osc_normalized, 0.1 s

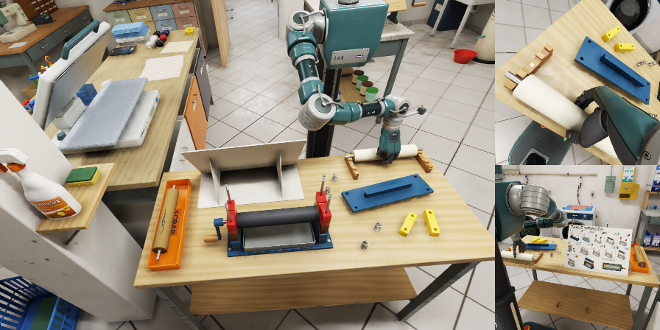R 284 178 858, -41 -3 -91, 91 6 -42, 45, tips 15 17 125, 24 77 125, 6 77 126, -9 40 65, -21 39 59. Base. Camera 1078 -307 1630, -70 -8 -71, -2 99 -10

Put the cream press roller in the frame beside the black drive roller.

[0.001, -0.001, 0.021, 0.000, 0.000, 0.000, 0.41, 0.004, 0.039, -0.020, 0.000, -0.019, -0.010, -0.003, -0.021, -0.010, 0.000, 0.000, 0.000, 0.000, 0.000, 0.000, 0.000, 0.000, 0.000]
